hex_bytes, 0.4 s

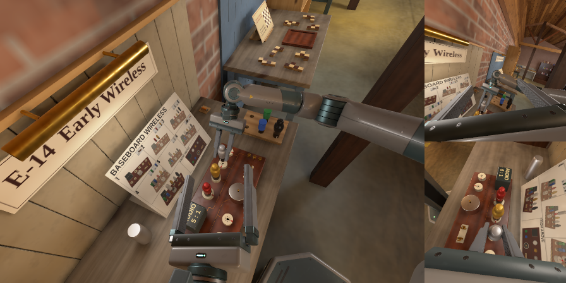R -10 678 423, -21 85 -48, -92 0 39, 36. L -17 384 186, 10 7 99, 91 -40 -7, 128. Base. Camera 800, -6 81 59, 100 7 0

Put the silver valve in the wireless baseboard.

7DE8008438497F67B2CB3800800800800800800000800800800
